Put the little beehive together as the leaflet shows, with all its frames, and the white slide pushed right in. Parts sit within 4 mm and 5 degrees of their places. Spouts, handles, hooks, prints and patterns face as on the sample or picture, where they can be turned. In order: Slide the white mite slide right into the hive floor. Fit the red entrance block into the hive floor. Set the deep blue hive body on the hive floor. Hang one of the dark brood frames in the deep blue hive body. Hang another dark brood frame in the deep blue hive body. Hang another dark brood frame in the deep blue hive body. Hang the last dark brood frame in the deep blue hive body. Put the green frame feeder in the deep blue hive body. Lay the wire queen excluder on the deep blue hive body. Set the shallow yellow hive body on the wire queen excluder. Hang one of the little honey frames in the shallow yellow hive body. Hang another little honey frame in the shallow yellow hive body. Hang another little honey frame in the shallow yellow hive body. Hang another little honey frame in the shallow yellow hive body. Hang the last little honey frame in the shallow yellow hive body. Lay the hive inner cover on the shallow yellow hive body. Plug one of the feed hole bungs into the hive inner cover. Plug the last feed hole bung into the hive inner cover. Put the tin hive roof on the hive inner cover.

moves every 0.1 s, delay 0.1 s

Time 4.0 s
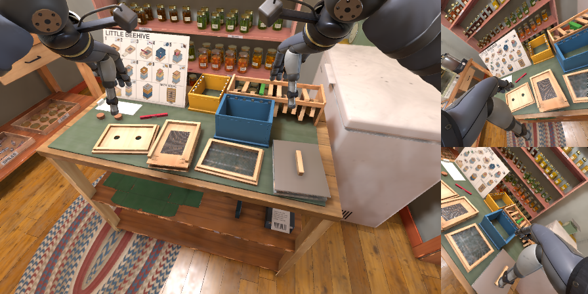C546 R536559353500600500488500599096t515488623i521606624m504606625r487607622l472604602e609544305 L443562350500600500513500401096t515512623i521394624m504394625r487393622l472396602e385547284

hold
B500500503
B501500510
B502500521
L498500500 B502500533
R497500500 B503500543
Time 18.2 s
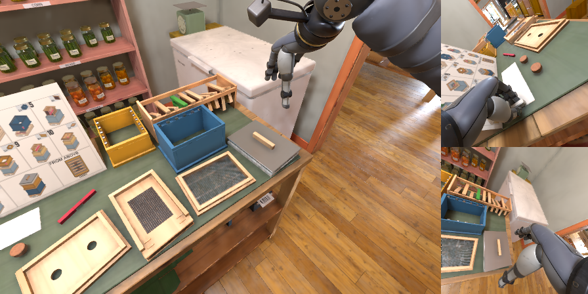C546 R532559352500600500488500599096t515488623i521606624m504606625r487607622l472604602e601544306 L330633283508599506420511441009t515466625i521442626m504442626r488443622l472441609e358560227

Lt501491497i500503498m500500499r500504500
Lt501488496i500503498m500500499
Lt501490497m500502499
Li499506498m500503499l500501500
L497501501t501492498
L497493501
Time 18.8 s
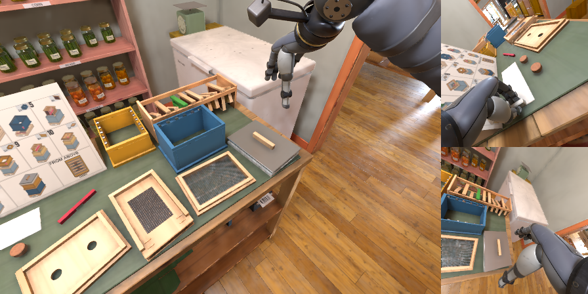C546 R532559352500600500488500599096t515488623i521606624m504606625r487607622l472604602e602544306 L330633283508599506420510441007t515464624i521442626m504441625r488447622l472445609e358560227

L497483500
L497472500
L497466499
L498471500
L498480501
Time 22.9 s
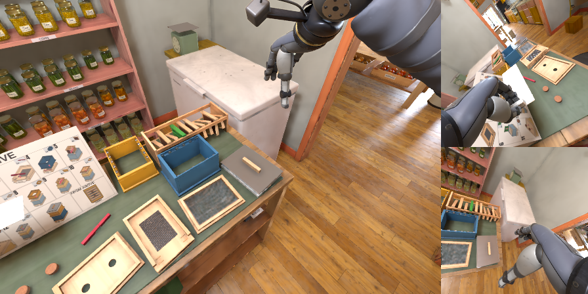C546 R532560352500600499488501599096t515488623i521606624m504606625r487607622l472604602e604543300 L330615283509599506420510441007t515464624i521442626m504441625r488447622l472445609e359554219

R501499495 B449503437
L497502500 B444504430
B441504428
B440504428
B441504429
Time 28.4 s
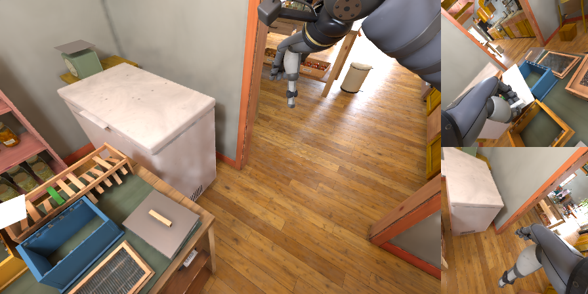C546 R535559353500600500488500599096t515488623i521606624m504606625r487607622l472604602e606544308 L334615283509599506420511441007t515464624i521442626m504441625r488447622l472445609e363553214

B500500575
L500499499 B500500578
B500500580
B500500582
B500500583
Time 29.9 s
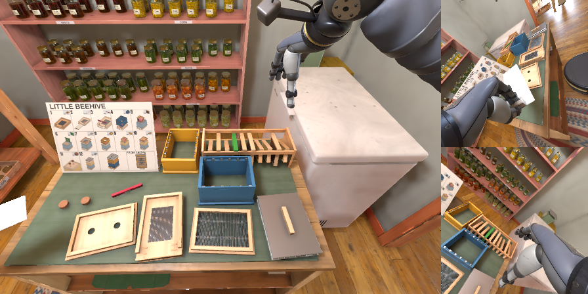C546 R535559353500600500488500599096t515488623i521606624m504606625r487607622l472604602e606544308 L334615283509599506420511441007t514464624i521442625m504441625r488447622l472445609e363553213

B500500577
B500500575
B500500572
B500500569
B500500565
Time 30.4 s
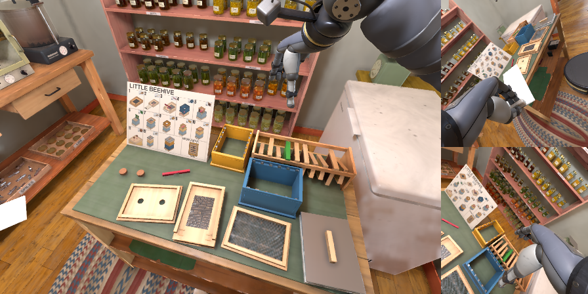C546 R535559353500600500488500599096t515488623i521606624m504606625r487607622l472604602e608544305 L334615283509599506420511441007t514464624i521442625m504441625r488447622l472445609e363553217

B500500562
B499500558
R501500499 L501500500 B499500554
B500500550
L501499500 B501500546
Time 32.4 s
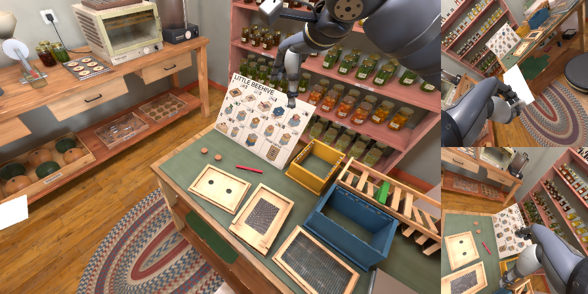C546 R536559353500600500488500599096t515488623i521606624m504606625r487607622l472604602e609544305 L334615284509599506420511441007t514464624i521442625m504441625r488447622l472445609e363553218

L529508528500498500500
L535510534501497500500
L539511536501497500500
L539511535501498499500
L540511534501498499500
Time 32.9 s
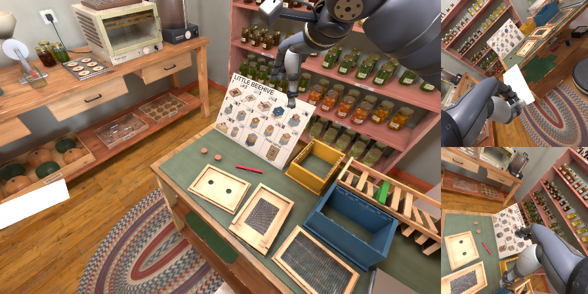C546 R536559353500600500488500599096t515488623i521606624m504606625r487607622l472604602e609544305 L352620301508599507423511438007t514464624i521442625m504441625r488447622l472445609e363553220

L541511533501497500500
L541512532500497500500
L543512530501497499500
L544513528501497499500
L545514525501497500500
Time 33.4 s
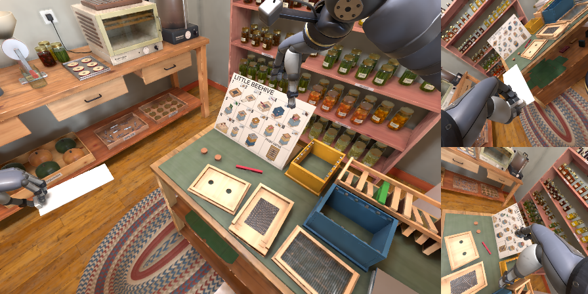C546 R536559353500600500488500599096t515488623i521606624m504606625r487607622l472604602e609544305 L375627319509599508426512434007t514464624i521442625m504441625r488447622l472445609e363557228

L547514521501497500500
L548514517501496500500e502506517
L549515511501496499500e502504515
L550516505501496499500
L549517495501496500500
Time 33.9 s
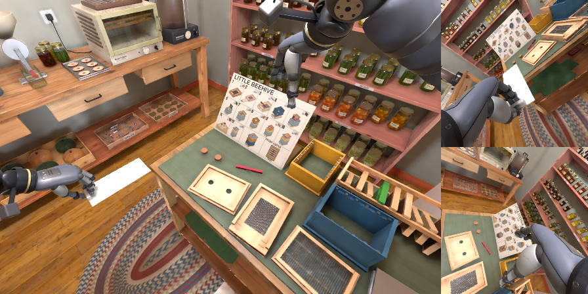C546 R536559353500600500488500599096t515488623i521606624m504606625r487607622l472604602e609544305 L401635329509599509431513429007t514464624i521442625m504441625r488447622l472445609e364561237

L548517487501496500500
L543515478500497500500
L538513471500497499500
L532512465501497499500
L529512459501497499500
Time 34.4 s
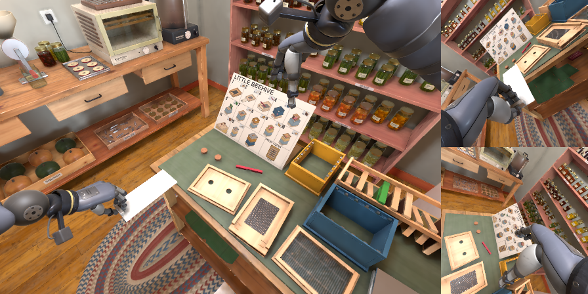C546 R536559353500600500488500599096t515488623i521606624m504606625r487607622l472604602e609544305 L425644319509599510435514425007t514464624i521442625m504441625r488447622l472445609e364563239

L526511456e500510479
L526511455500498500500
L525511454500497500500
L526511455500497500500
L526512455500497500500
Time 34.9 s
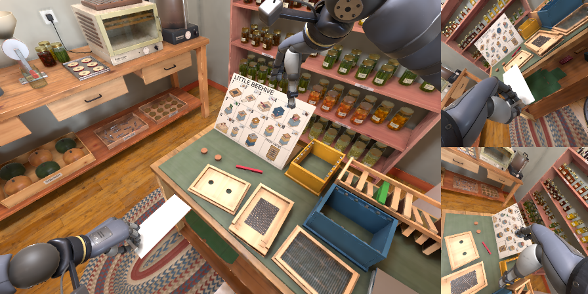C546 R536559353500600500488500599096t515488623i521606624m504606625r487607622l472604602e609544305 L441651292508599511439514422007t514464624i521442625m504441625r488447622l472445609e364569227

L527512455
L530512458501498500500
L534513462501497500500
L539515469501496499500
L544517476501496499500e523553500
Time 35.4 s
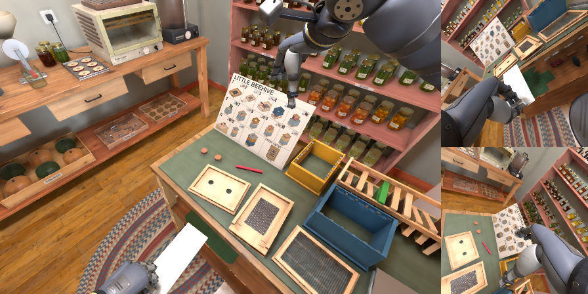C546 R536559353500600500488500599096t515488623i521606624m504606625r487607622l472604602e609544305 L457657272508599513443515419007t514464624i521442625m504441625r488447622l472445609e367579223

L547518483500497500500
L549518490500497500500
L550519492500497500500
L550518492501496500500
L542515493501497500500e541536497
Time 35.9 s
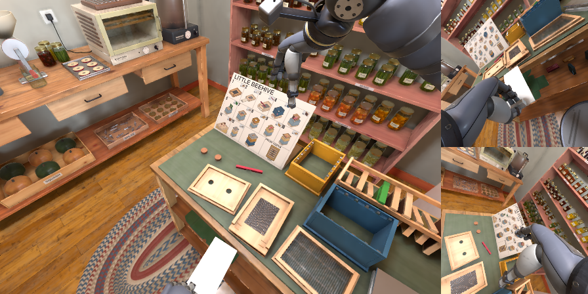C546 R536559353500600500488500599096t515488623i521606624m504606625r487607622l472604602e609544305 L486668265508599514450516415008t514464624i521442625m504441625r488447622l472445609e390614222

L531511495500498500500
L517506498
L506502499
hold
hold
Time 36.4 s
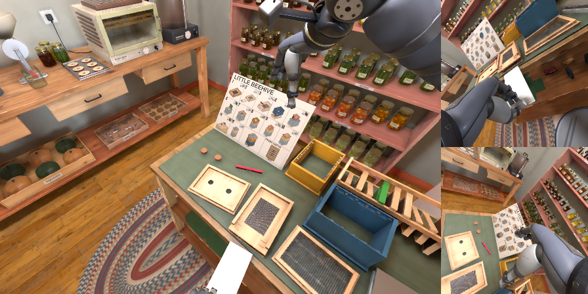C546 R536559353500600500488500599096t515488623i521606624m504606625r487607622l472604602e609544305 L495671263507599515452516414008t514464624i521442625m504441625r488447622l472445609e399621222

hold
hold
hold
L501498500
hold
L501499500
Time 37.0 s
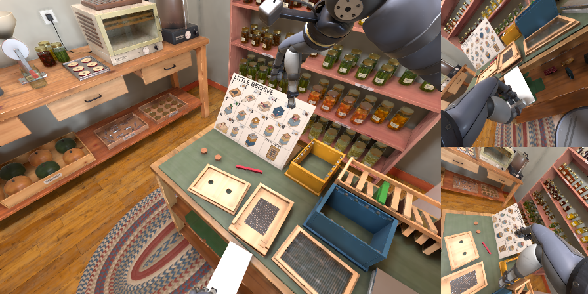C546 R536559353500600500488500599096t515488623i521606624m504606625r487607622l472604602e609544305 L495671263508599515451516414008t514464624i521442625m504441625r488447622l472445609e399621222

hold
hold
L501500503502499497500
L503501505502499495500
L506501509501499496500
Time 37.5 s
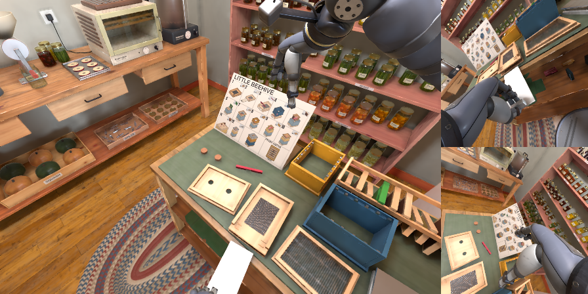C546 R536559353500600500488500599096t515488623i521606624m504606625r487607622l472604602e609544305 L496671264510598516453519414008t514464624i521442625m504441625r488447622l472445609e399621221

L509500514
L511500515501500499500t502492498i500507497
L511500512
L508500506500501500500
L505501500500502500500
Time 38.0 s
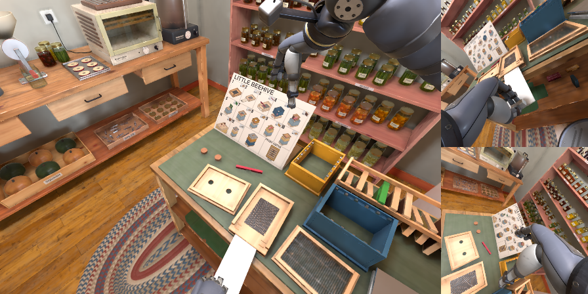C546 R536559353500600500488500599096t515488623i521606624m504606625r487607622l472604602e608544305 L501671271513598517454521414008t515464624i521442625m504442625r488447622l472445609e403624225

L498500503500506500500
L492499509500509500500e484490519
L493500515500508500500e486490522
L496501516500506499500
L499500510
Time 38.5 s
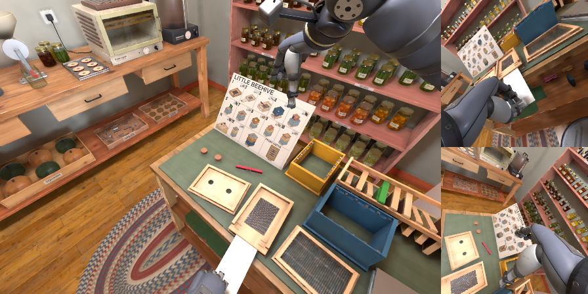C546 R536559353500600500488500599096t515488623i521606624m504606625r487607622l472604602e609544305 L499671275515598515444521420007t515465624i521442625m504442625r488447622l472445609e399621233

L500500503500501500500
hold
hold
L507500510
L514501521500501501500
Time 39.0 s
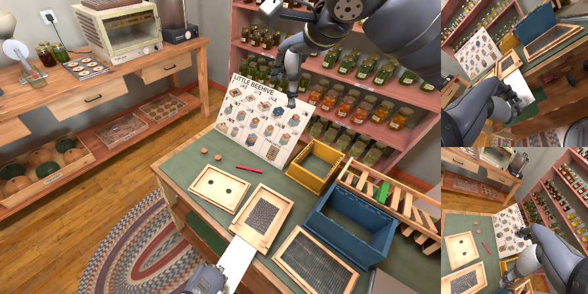C546 R536559353500600500488500599096t515488623i521606624m504606625r487607622l472604602e609544305 L499672277515598515442521421007t515465624i521442625m504442625r488447622l472445609e400621236

L520501529
L523501533499501501500
L524501534e525505533
L523501534500501501500
L520501529
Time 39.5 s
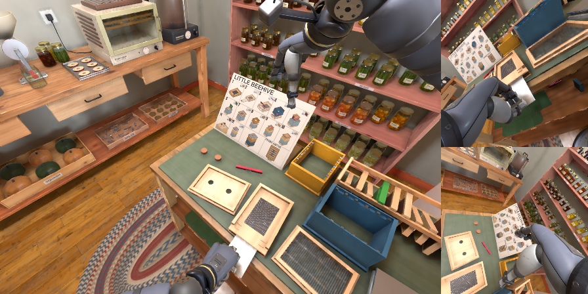C546 R536559353500600500488500599096t515488623i521606624m504606625r487607622l472604602e608544305 L511673294514598514441519422007t515465624i521442625m504442625r488447622l472445609e412624251

L515500521500501500500
L508500511
Lt500492497i500506498
hold
hold
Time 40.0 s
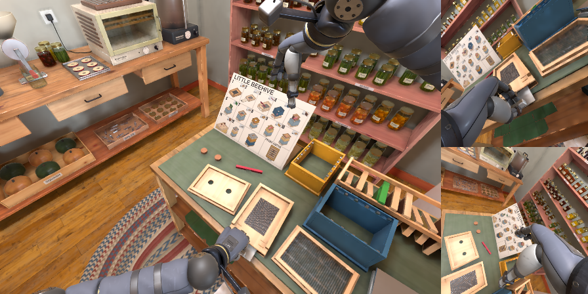C546 R536559353500600500488500599096t515488623i521606624m504606625r487607622l472604602e609544305 L516673302513598513439519423007t515465624i521442625m504442625r488447622l472445609e416624256

hold
hold
L500499500t500496499i500503499m500502499
Lt500500501i499500500m500500501
Lt500501500i500498500m500498500r500498500l500498500
L499499500t500502500i500497500m500497500r500497500l500497500
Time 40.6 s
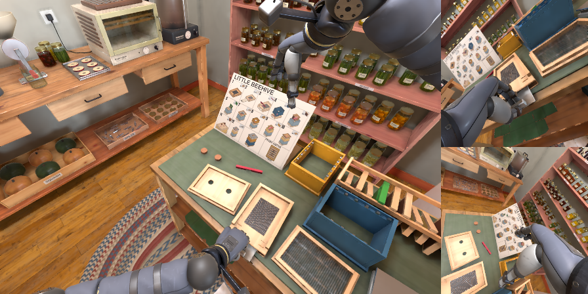C546 R536559353500600500488500599096t515488623i521606624m504606625r487607622l472604602e609544305 L516673302513598514440519423010t515466625i521441625m504441625r488447622l472445609e416624256

Lt500504499i501496500m500496499r500495500l500495500
L500499500t500506500i500494500m500494500r500492500l500493500
Lr500492500l500490500
Lr500492500l500492500
Ll500495500
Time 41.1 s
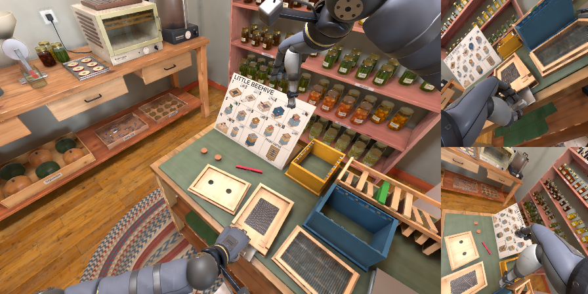C546 R536559353500600500488500599096t515488623i521606624m504606625r487607622l472604602e609544305 L516672302513598514440519423022t515472624i521435625m504435625r488437622l472435609e416624256

L500500498503500498500r500497500
L499501497507499495500
L499500496511498492500
L499498496514498490500
L498498496515499490500
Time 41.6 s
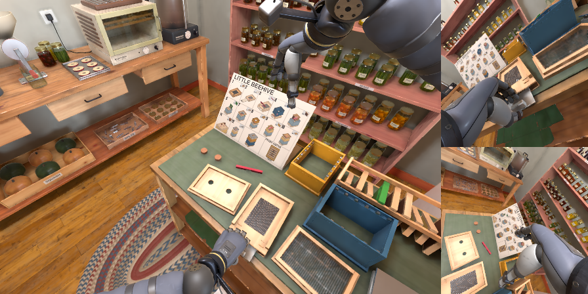C546 R536559353500600500488500599096t515488623i521606624m504606625r487607622l472604602e609544305 L516672301522594526443534425023t515472624i521434625m504434625r488433622l472432609e415626249

L499499496513499492500e499506467
L502500499509499494500e503505479
L504500503505499497500
L505500507502500499500
L507499510501500499500
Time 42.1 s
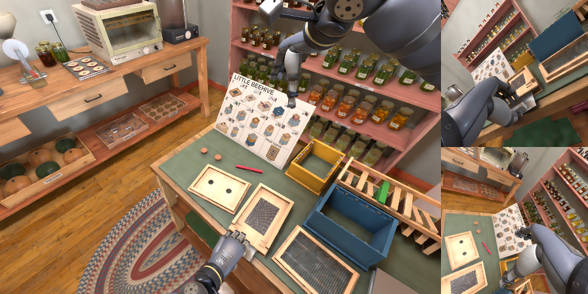C546 R536559353500600500488500599096t515488623i521606624m504606625r487607622l472604602e609544305 L517671302531585542449552432023t515472624i521434625m504434625r488433622l472432609e416629236

L507499510
L506500509
L504500506
hold
L497499496
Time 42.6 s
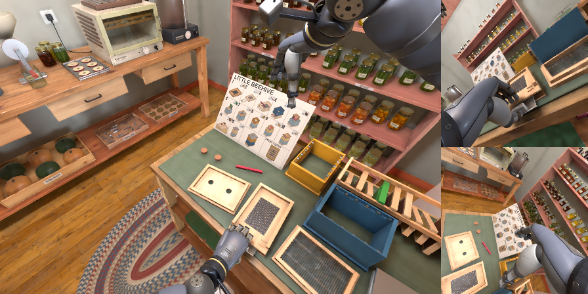C546 R536559353500600500488500599096t515488623i521606624m504606625r487607622l472604602e609544305 L520671306531585542450553432024t515473624i521434625m504434625r488433622l472432609e419630239

L494498492
L495499493
hold
hold
hold
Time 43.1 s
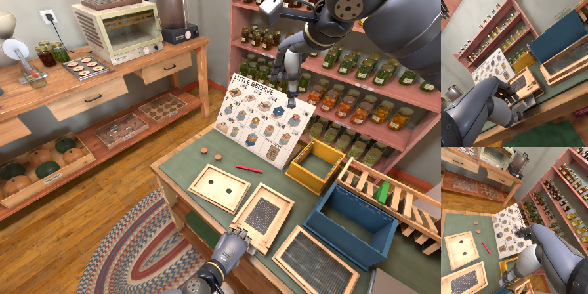C546 R536559353500600500488500599096t515488623i521606624m504606625r487607622l472604602e609544305 L518670304531585543450553432024t515473624i521434625m504434625r488433622l472432609e417630237

Rm500499500
Ri498500500m500485500r500492501l500499501
Ri496500500m500453485r500462496l502480507 L500499500
Ri495500500m501445465r502438471l505448498
Rm502460454r502448450l507438471
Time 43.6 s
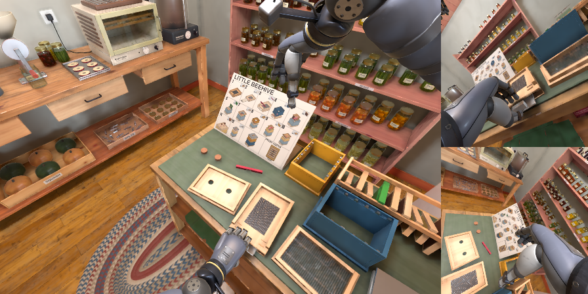C546 R536559353500600500488500599080t515488623i517606624m504560610r487565615l474579609e609544305 L519670304531585543450553432024t515473624i521434625m504434625r488433622l472432609e417630237

Ri498500500m502483465r503475452l505460452
hold
Rl500501483
Rl501500498
R500506502500501500500t500508501i500492501r500500499l500500498 L498495501
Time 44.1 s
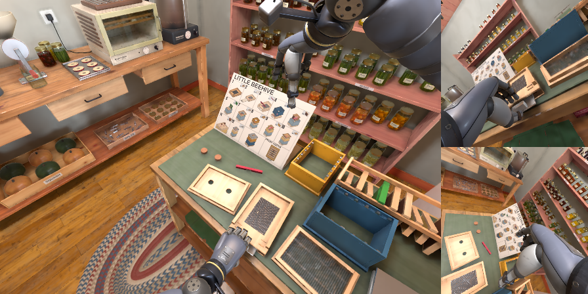C546 R536559353500600500488500599071t515488623i515606624m506543575r490540567l479539561e609544305 L519670304531585543450553432024t515473624i521434625m504434625r488433622l472432609e417630237

R500518505500502500500t500512501i500489501 L494485503499500501500
R500531509500503500500t500513501i500488501l500501498 L485478509497500503500
R501542513500504500500t500513500i500487500 L474475515494500504500
R501549515500505500500t500513500i500486500 L466473519493501505500e466473536
R500550515500505500500t500513500i500488500 L464473521492501506500e465467537
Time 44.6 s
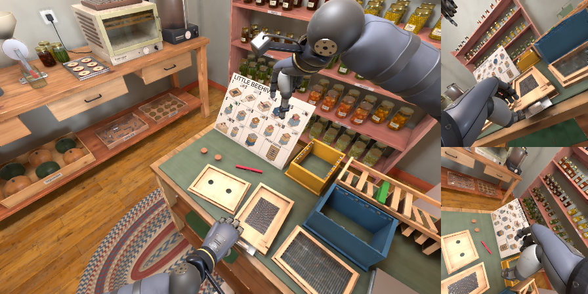C546 R536577358500600500495500600042t515507624i515585625m506543575r490540566l479539559e609553305 L508659309527589536447545428024t515473624i521434625m504434625r488433622l472432609e405622248

R500550514500505500500t500512500i500487500 L464473521492500506500e468465533
R500551513501505500500t500510500i500488500 L464472521492500506500
R501551514501506500500t500509500i500488500 L464472520492501506500
R501550515500506500500t500509500i500496500e496518501 L464472520492501506500
R500550515500505500500t500509500i500495500 L464473521492500506500
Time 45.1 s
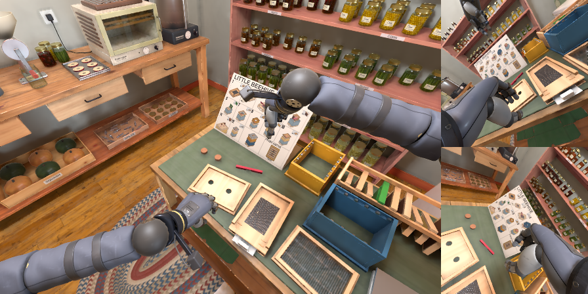C546 R536602366500600500504500600019t515522624i516568625m506543575r490540566l479539559e608562305 L489646319517596524442529424024t515473624i521434625m504434625r488433622l472432609e392606261

R500550514501505500500t500502499i500495499 L464473521492500506500
R501550514501505500500t501512497i502483496m500500498r500501498l500500498 L464473521492500506500
R501550514500505500500t500504499i500497499m500501500r500500499l501500500 L464473521492500506500
R501551514500506500500t501513497i501491497m500501498r500500498l500500499e487520503 L464473520492501505500
R500550514501506500500t500497501i499505502m500500501r500500501l500500501e485519504 L465474519493501505500
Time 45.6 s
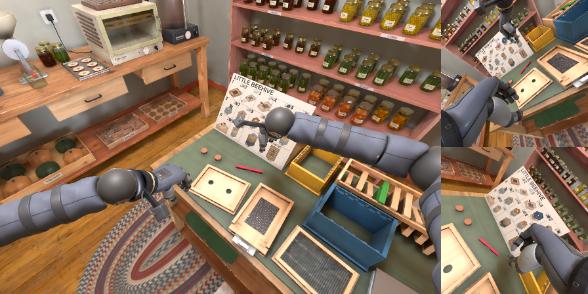C546 R537633374500600499515501599001t516534623i516558623m506544574r490540565l479539559e601576307 L467629331506600508439510421024t515473624i521434625m504434625r488433622l472432609e379580268

R500550514501505500500t500504499i500495499m500500499r500500499l500500499e483521503 L470477517494500505500
R500550514500505500500t499492502i499508502m500500501r500500501l500500501e481522502 L477483513495500504500
R501549515500505500500e478522502 L486489508496500502500
R501548515501505500500e477522501
R501542512501505500500t500498501e478519501
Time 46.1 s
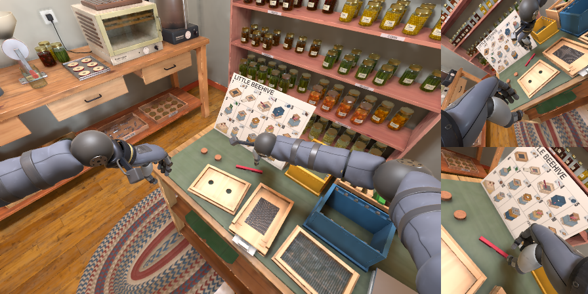C546 R537658382500600499523501597008t515530624i516563625m507544574r490540566l478539559e593586308 L456621336500600500439500421024t515473624i521434625m504434625r488433622l472432609e377572269

R500533509501504500500e481514501
R500520506
R500507502
hold
hold
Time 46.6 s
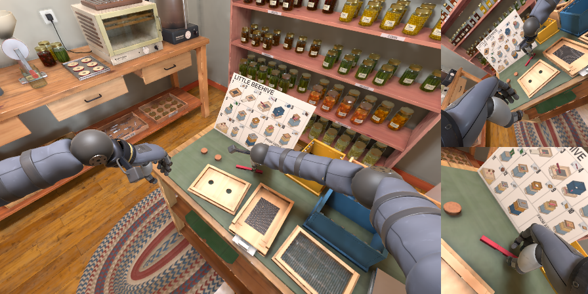C546 R537670385500600500527500596010t515529625i516564625m507544574r490540566l478539559e584592308 L456621336500600500439500421024t515473624i521434625m504434625r488433622l472432609e377572269

R500500500
R500501500
R499506500
R499510500500501501500
R499512500
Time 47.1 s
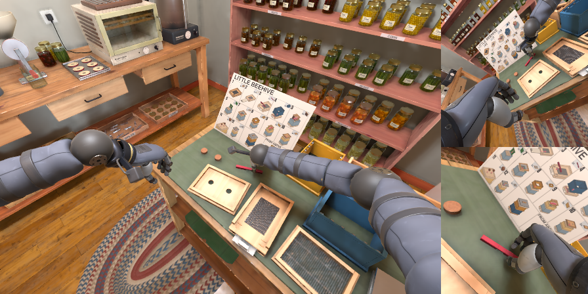C546 R537673385500600500528500596010t515529625i516564625m507544574r490540566l478539559e583593308 L456622336500600500439500421024t515473624i521434625m504434625r488433622l472432609e377572269

R500511501
R500507500
hold
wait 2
Rt500506500i500498501
Ri500497501
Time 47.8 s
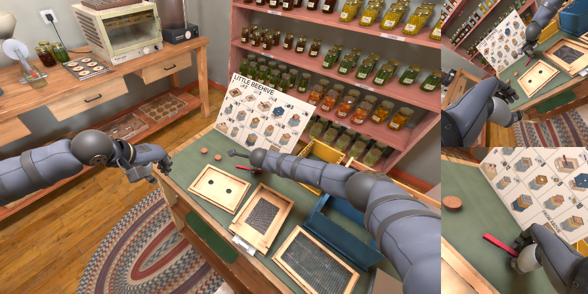C546 R537676385499600500528500596009t515529625i516564625m507544574r490540566l478539559e582595308 L456621336500600500439500421024t515473624i521434625m504434625r488433622l472432609e377572269

Rt500506500i500496500
Rt500505500i501493500
Rt500505500
Rt500502499i500498499
R500500500t500506497i500494497m500500499r500500499l501500499
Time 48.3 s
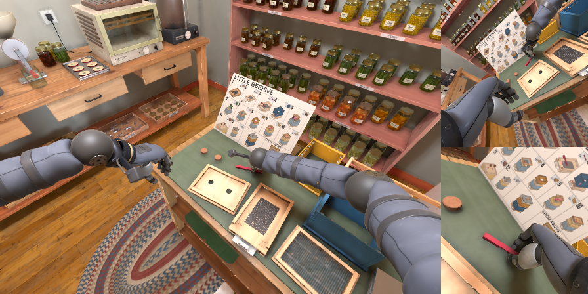C546 R537676385499600500528500596001t515536625i516559627m506544574r490540566l478539559e582595308 L456621336500600500439500421024t515473624i521434625m504434625r488433622l472432609e377572269

Rt501510496i501490496m500500497r500500497l501500497
Rt501512496i502489496
Rm500500497r500500497l501500497
R500498499m500500497r500500497l500500498
R499489493501501499500m500500497r500500497l500500498
